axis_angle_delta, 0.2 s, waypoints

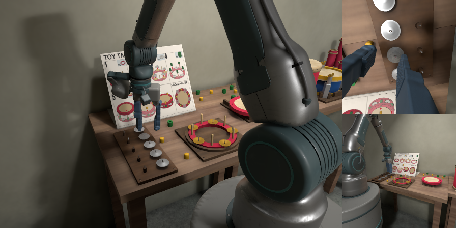R 478 184 64, 1 5 -100, 27 96 5, 41. Camera -230 273 491, 85 -23 -48, -27 -96 -1

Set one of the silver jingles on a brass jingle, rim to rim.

position: 0.3 1.1 -1.0; rotation: -0.02 0.02 1.00 3.5
